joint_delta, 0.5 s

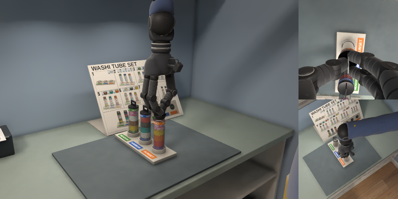R joints 97 27 -112 101 -70 3 64, 750 -94 176, -1 0 -100, -15 99 0, 0, tips 0 -10 176, 15 8 178, -15 10 178. Torso joints 845. Base. Camera 80 304 442, 84 -45 -29, -47 -88 1

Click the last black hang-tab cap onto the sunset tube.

R489499503496501490534500t500514494i500488495m500489496 B500500500
